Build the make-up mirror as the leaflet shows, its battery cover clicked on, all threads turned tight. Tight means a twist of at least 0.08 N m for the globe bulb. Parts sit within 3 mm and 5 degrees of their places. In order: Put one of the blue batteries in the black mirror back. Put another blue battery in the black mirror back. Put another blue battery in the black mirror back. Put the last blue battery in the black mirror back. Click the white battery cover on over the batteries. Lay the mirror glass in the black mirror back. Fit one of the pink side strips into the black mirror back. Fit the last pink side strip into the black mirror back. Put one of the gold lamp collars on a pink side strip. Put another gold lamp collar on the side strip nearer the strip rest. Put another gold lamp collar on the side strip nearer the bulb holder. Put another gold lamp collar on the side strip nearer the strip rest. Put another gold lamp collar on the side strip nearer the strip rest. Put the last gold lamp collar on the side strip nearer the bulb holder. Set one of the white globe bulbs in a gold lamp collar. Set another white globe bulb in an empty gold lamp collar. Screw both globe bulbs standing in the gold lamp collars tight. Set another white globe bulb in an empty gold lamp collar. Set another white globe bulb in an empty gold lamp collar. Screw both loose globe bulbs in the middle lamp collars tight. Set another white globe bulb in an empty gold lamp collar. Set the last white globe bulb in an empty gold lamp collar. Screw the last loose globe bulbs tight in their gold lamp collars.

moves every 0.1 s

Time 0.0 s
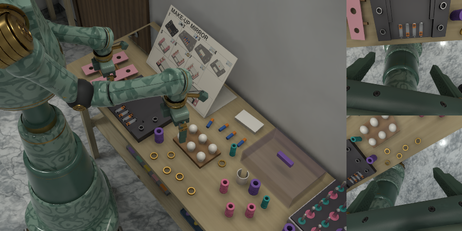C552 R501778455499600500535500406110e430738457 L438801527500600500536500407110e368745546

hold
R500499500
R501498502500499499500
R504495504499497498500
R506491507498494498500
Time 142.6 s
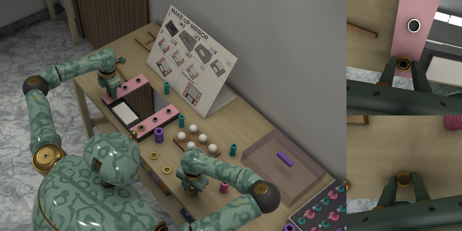C552 R516857440500600500579500439031e564776392 L434847549499600500560500420031e375790508

L500499500500500500500
hold
R500498499 L499500499
R500489499 L499501499
R500479499 L499502499500500500512
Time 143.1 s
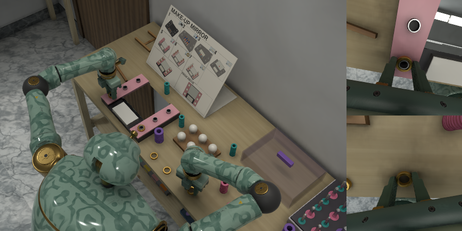C552 R516855439500600500579500439031e564775392 L434848549500600500560500420032e374790508

R500465500 L500502499
R501456498
R509457492
R520464484 L499497500
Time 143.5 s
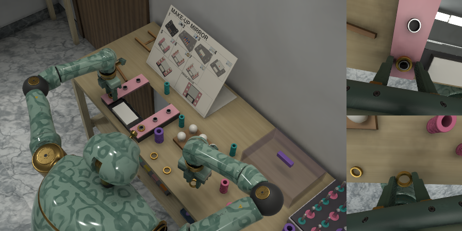C552 R519838438500600500579500439031e563766385 L434848549500600499560500420043e375790508

R530478476 L500486500
R536490471 L501474498
R538498469 L506467491
R539500468 L511468483
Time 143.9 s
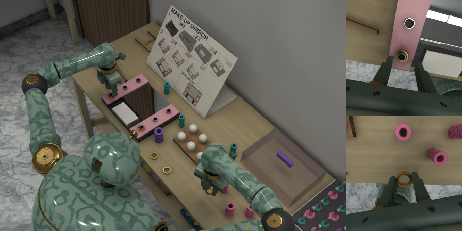C552 R533834426499600500579501439031e568767366 L436838547500600500560500420043e374787508

R540500468 L520478471
R537500471 L527490461
R524501481 L530497455
L530500454
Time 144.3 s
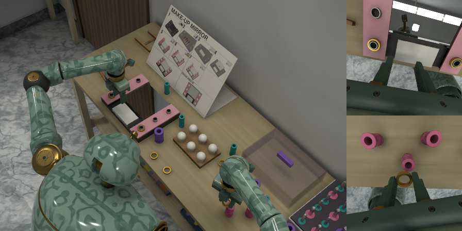C552 R546834416499600500579500439031e570774349 L447834531499600500560501420043e377783508

L530500455
L530500455
L531499454
L530500454
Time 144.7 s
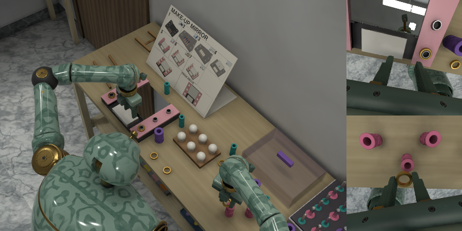C552 R546834416500600500579500439031e570774349 L459834512499600500560501420043e385779509

L530500455
L531500455
L531499454e537485498
L531499454
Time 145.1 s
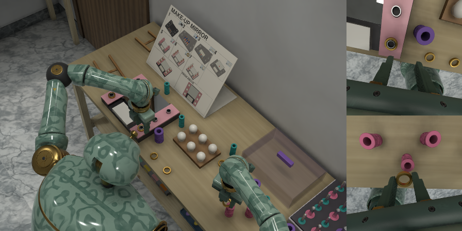C552 R546834416500600500579500439031e570774349 L472834494499600500560501420043e399774509

R500499499 L530499455
L531499455
L531499455
L531499455
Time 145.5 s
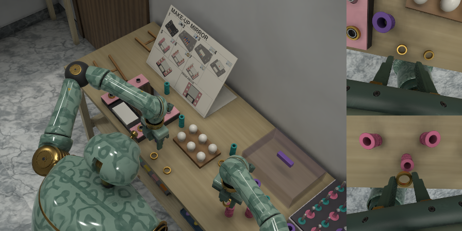C552 R546834416500600500579500439031e570774349 L484834475499600500560501420043e417769506

L530499455
L528499458500500499500
L518499473
L508499489
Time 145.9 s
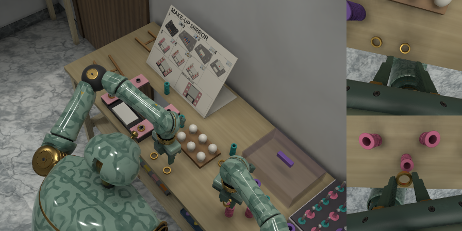C552 R546834416500600500579500439031e570774349 L494834461499600501560501420043e433765498

hold
hold
hold
hold
L499520500
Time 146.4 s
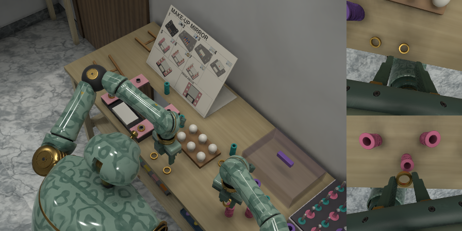C552 R546834416500600500579500439031e570774349 L494834461500600500560500420043e433766498

L499540500
L499549500
L500543500
L499532499
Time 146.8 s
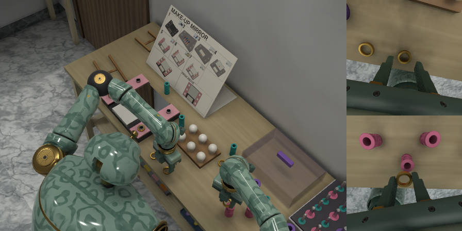C552 R546834416500600500579500439031e570774349 L494852461500600500560500420043e436776501

L499520500
L499509500
L500503500
hold
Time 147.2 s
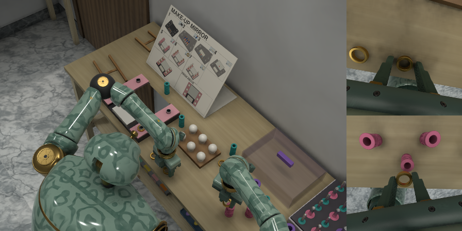C552 R546834416500600500579500439031e570774349 L494857461500600500560500420043e437780501

hold
L500499500500500500479
hold
hold
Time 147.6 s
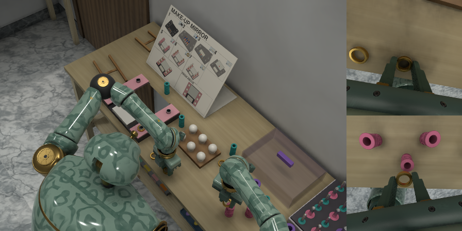C552 R546834416500600500579500439031e570774349 L494857461500600500560500420030e437780501

hold
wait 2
R486499517502503502500 L499486499
R473500535504505503500 L499471500
R465499544504505503500 L498456503e489476498
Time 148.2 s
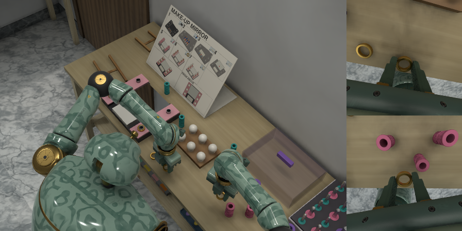C552 R539834425498600502576503435031e570772356 L494849461500600500560500420030e436776501

R465499544505506504500 L496450507499500500500
R465499544505506505500 L490458521498500498500
R465500545505506505500 L483472537496500497500
R465500545505506504500 L478488548494500496500
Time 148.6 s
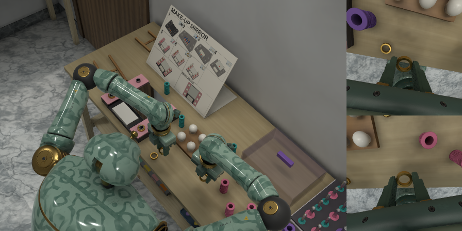C552 R525834444492599508570511430031e567768376 L489834472504600496560495420030e424769504

R465499545505506504500 L477496552494500496500
R466499544506506504500 L476500552495500496500
R466499544506506505500 L476500551495500496500
R465499545505506505500 L476500551495499496500
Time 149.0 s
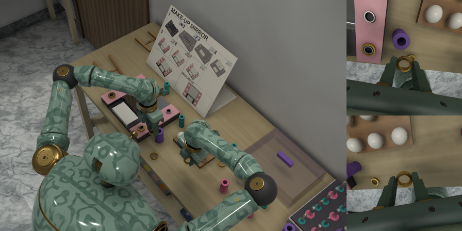C552 R511834462487598516563520425031e560767393 L479834494510599487559484421030e404777510

R467499542505505504500 L477500552495499497500
R478499527 L477500552495500497500
R492499510502502501500 L479499547496500496500
L486499529
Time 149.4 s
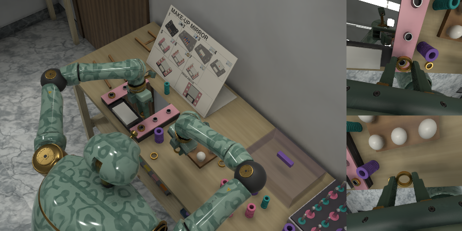C552 R504834471485597520559525423031e554767403 L470834514515597480559475423030e392783511

L494499511
hold
L501499499500500500500
hold
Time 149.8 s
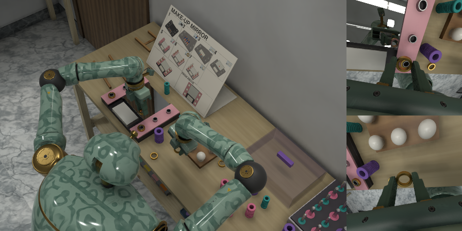C552 R504834471485597520559525423031e554767403 L470834515515597480559475423030e390784511

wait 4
L500499499
hold
hold
L500500499
hold
B501501500
B503504500
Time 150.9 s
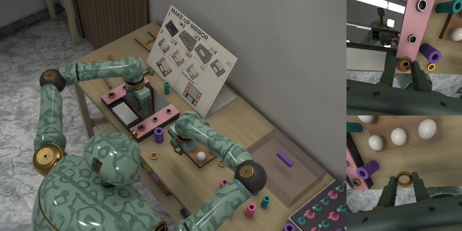C552 R504834471485597520559525423031e554767404 L470834515515597480559475423030e391784511

B505509500
B508514500
B511518500
B513522500
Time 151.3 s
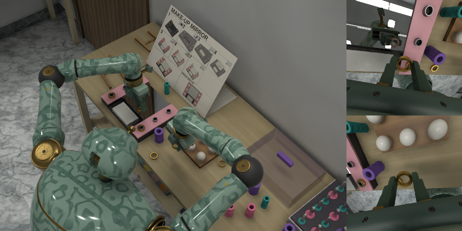C552 R502834477485597520559525423031e552767409 L468834521515597480559475423030e388784517

B515525500
B517528500
B519531500
B519532500
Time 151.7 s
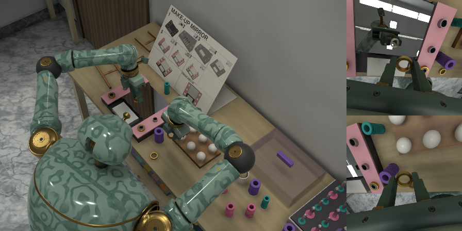C552 R497834489485597520559525423031e547767421 L463834533515597480559475423030e384784529

B519533500
B519532500
B519531500
B519530500
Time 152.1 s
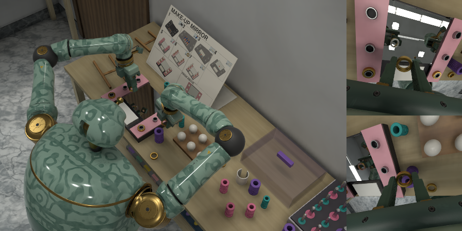C552 R491834504485597520559525423031e542767436 L457834548515597480559475423030e378784544

B517528500
B515525500
B512521500
B510517500
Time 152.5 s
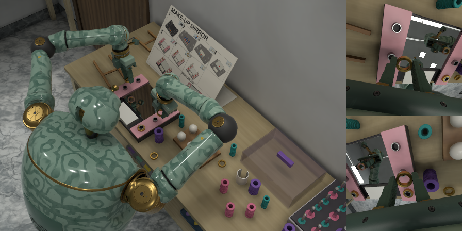C552 R487834516485597520559524423031e537767447 L453834559515597480559475423030e373784555

B507512500
B505508500
hold
hold
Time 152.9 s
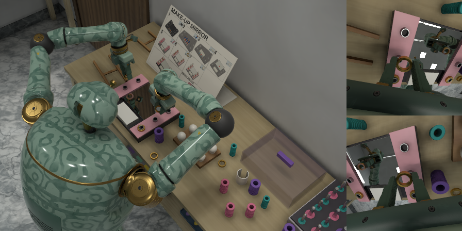C552 R485834520485597520559525423031e536767452 L451834563515597480559475423030e372784559

hold
hold
hold
R501515499 L500514500
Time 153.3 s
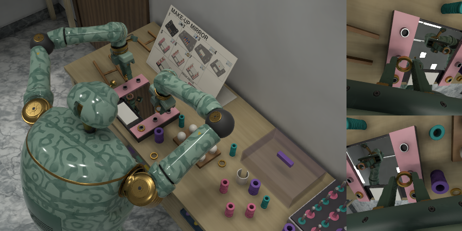C552 R485834519485597520559525423031e536767451 L451834563515597480559475423030e372784559

R501529499 L501527500
R501525500 L501523500
hold
L499499498
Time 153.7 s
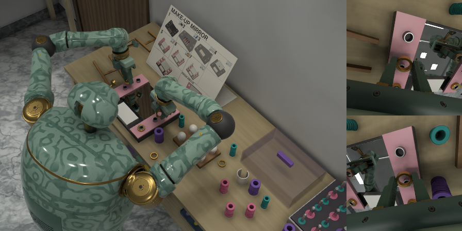C552 R486843520485597520559525423031e537772453 L452842564515597480559475423030e372788560

hold
R499500499
R496503496 L496502497
R492505493 L491505493
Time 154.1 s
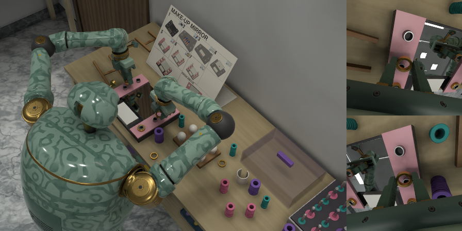C552 R486842519485597520559525423031e537772453 L452842563515597480559475423030e372788560

R490506491500500501500 L488507491500500501500
R490506492 L489507492
R494506494 L494506495
R497506498 L498505498
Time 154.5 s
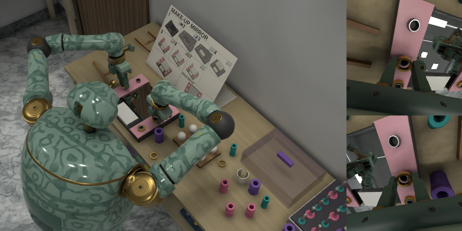C552 R482846516484597520559525423031e537772453 L447845560514597480559476423030e368790559

L500504499
R499501502 L501502498
R498501502 L501501497
R498501502 L502501497500500500504
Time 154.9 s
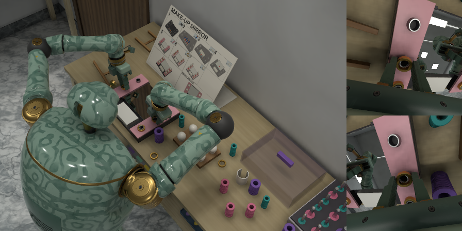C552 R481847516484597519559525423030e536773454 L448847560514597480559476423029e368790559

R498500501
R499499501499500500500 L501499498501501500500
R499500501495500496500 L501500498505501504500
R499501500490500492500 L500500499510500508500
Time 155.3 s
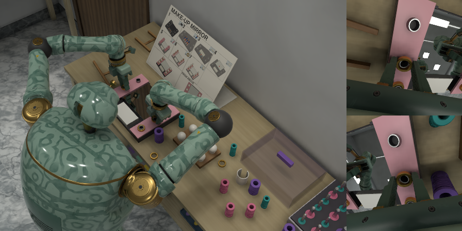C552 R481847517487598516559521422030e534772456 L448847560511598484559480422029e369789559

R500501500488500490500 L500501499513500509500
R500501499488500491500 L500501500513500509500
R500500499492500494500 L499500500508500506500
hold
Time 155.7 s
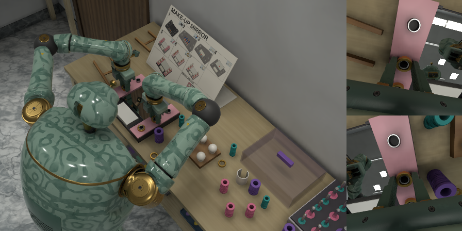C552 R481848517498600501560502420030e525769464 L448848560500600499560499420029e376785560

hold
L500499499
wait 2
R500501499 L500501499
R500503499500500500513 L499503499500500500514
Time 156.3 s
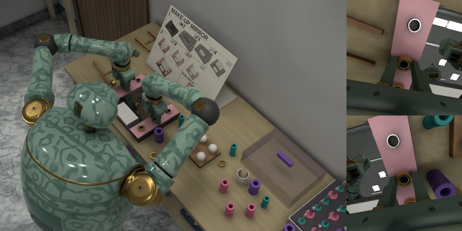C552 R481848516499600500560500420030e525769464 L448848560500600500561500420029e376785560

hold
hold
hold
R499497500 L500497499
R499487500 L500487499
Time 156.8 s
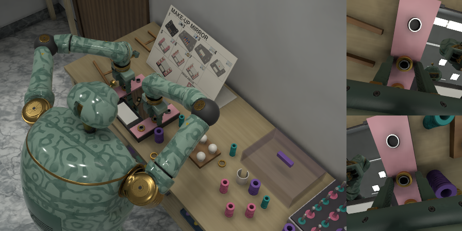C552 R481849516499600500560500420043e525769464 L448848559500600500561500420043e375786560

R501476499 L501474498
R507467496 L504466490
R515467492 L508467478
R528477486 L514478464
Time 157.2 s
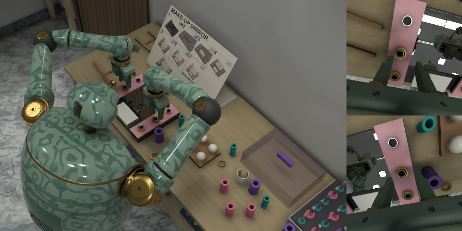C552 R484837515499600500561501420043e526763459 L449837555500600500561500420043e377779559

R540490480 L519490453
R547498477 L522498447
R548499477 L522499447
R547499477 L521499447
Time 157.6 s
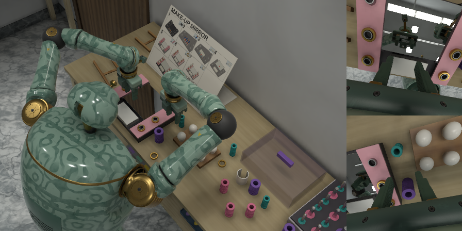C552 R502834507499600500561501420043e538763445 L458834535499600500561501420043e389773557

R547499477 L521499446
R547499477 L522500446
R547499477 L522500447
R547499477 L521499447
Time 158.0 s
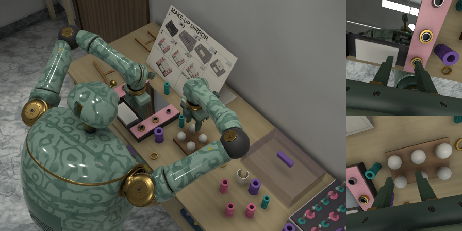C552 R519834498498600500561501420043e546767430 L465834516499600500561501420043e406767551

R547499477 L521499447
R547499478 L521499447
R543500479 L521499447
R528500486 L521499447
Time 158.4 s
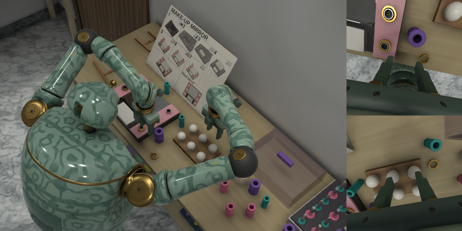C552 R541834488499600500560501420043e551772417 L475834491499600500561501420043e423763539

L521499450
L513499468
hold
hold
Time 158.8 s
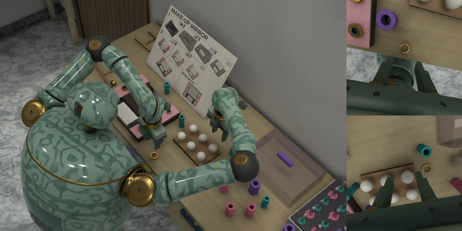C552 R544834487499600500560501420043e551772415 L480834477499600500561501420043e433761529

hold
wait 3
R499499500
hold
hold
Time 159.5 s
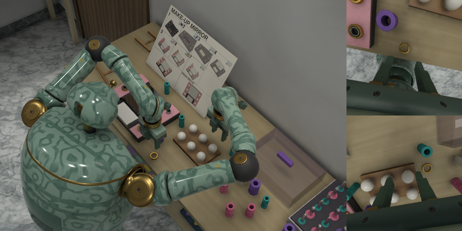C552 R543834487499600500560500420043e551772415 L480834478500600500560500420043e433761530

L500520500500500499500
L500540500
L499549500e513531505
L499542499e512528502
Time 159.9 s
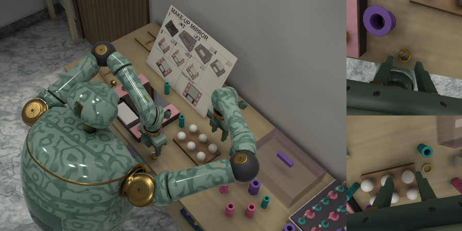C552 R544834487499600500560500420043e551772415 L481850478500600500561500420043e436769531

L499532499e509520500
L500520500e505512500
L500509500e502507501
L500502500e501503500
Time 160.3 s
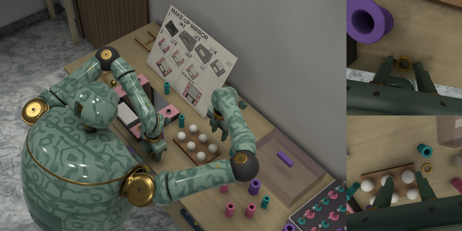C552 R543834487499600500560500420043e551772415 L481857478500600500560500420043e439775531

Le500500500
hold
L499500500501500500479
hold
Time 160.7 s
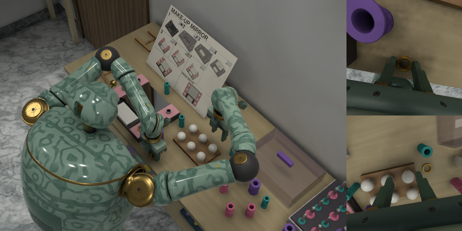C552 R543834487499600500560500420043e551772415 L481857478500600500560500420031e439775531

hold
hold
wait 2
R501499494500488500500 L500486500
R502499488500475500500 L500472500
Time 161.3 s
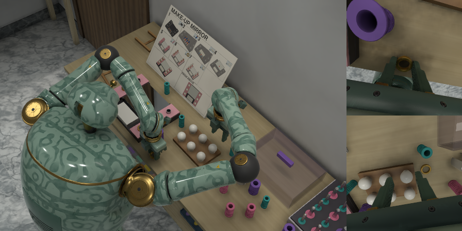C552 R544834485499600500569500427043e551773415 L481854478501600500560500420031e439774531

R502499484500470500500 L499457501
R502499484500470500500 L498450506
R502500485500470500500 L496457522498500499500
R503500485500469500500 L494471539497500498500
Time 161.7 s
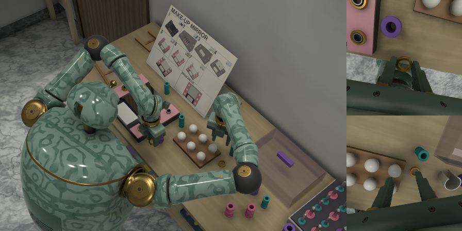C552 R545834479499600500593501463043e553777408 L480836484502600499560498420031e431763533

R502500486500470500500 L491487551496500498500e462508537
R502499486500470500500 L490496554497500498500e461517536
R502499485500470499500 L490500556497500498500e461517531
R503500485500470499500 L490500556497500498500e462517526
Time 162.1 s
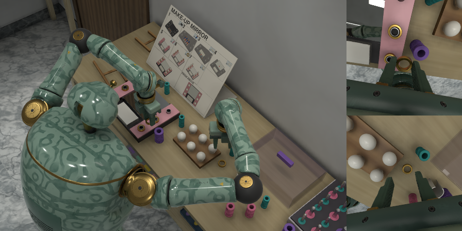C552 R546834473500600500600500506043e554781402 L476834506505600493560492420031e415768548

R503499485500470500500 L490500555497500498500
R502500487500472500500 L491500555498500498500
R501499492500482500500 L491500555498500498500
R500499496 L491500555497500498500
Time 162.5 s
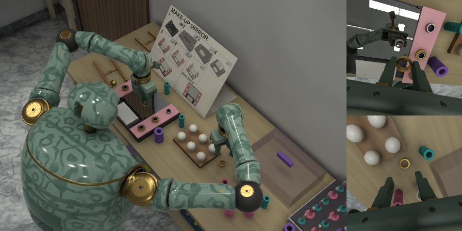C552 R547834469500600501593500538043e554784397 L472834529508599489560486421031e400775556

L490500556497500497500
L490500556498500497500
L491499555498499498500
L491500554497499498500
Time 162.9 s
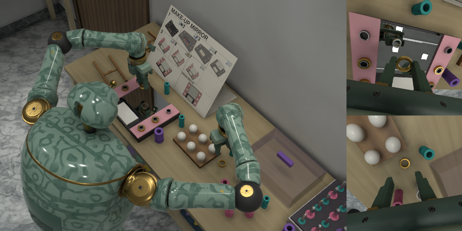C552 R547834469500600500593500538043e554784397 L469834553512598484559480422031e390781559

L491502554497500497500
L491506552497500497500
L493515541
L496523527
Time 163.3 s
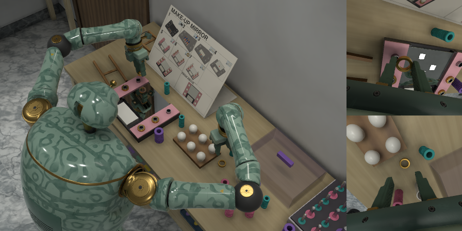C552 R547834469500600500593500537043e554784397 L465838572515597480559475423031e388787560

L499519513
hold
hold
hold
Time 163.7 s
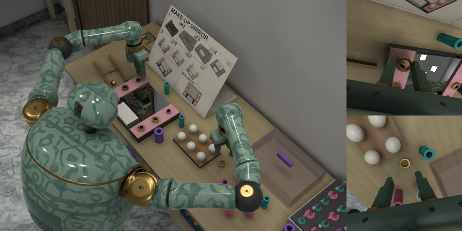C552 R547834469500600500593500537043e554784397 L465842574515597481559476423031e389790560

hold
hold
R500521500 L496502496
R501541501499500500500 L492505493499500500500
R501550501 L489508493
